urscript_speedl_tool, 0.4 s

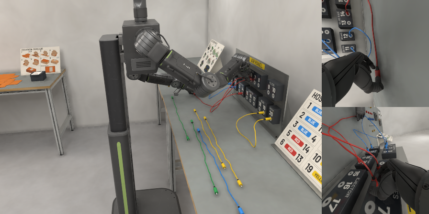R 470 476 1489, 58 81 11, -9 -6 99, 3, tips 15 27 91, 15 48 93, 6 38 53, -8 36 47, -18 35 42. L 217 680 1863, 35 68 64, -90 6 42, 14, tips 14 -21 91, 14 -58 91, 5 -37 62, -8 -34 55, -18 -33 50. Base. Camera 687, -2 38 92, 100 5 0

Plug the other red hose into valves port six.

speedl(in_tool([0.000, 0.000, 0.000, 0.00, 0.00, 0.00]), a=5) # right
rq_move(255) # right
set_thumb([0.000, 0.000, 0.000]) # right
set_index([0.000, 0.000, 0.000]) # right
set_middle([0.000, 0.000, 0.000]) # right
set_ring([0.000, 0.000, 0.000]) # right
set_little([0.000, 0.000, 0.000]) # right
speedl(in_tool([-0.056, -0.005, -0.053, 0.00, 0.00, 0.00]), a=5) # left
rq_move(211) # left
set_thumb([0.000, 0.000, 0.000]) # left
set_index([0.000, 0.000, 0.000]) # left
set_middle([0.000, 0.000, 0.000]) # left
set_ring([0.000, 0.000, 0.000]) # left
set_little([0.000, 0.000, 0.000]) # left
set_base([0.000, 0.000, 0.000])
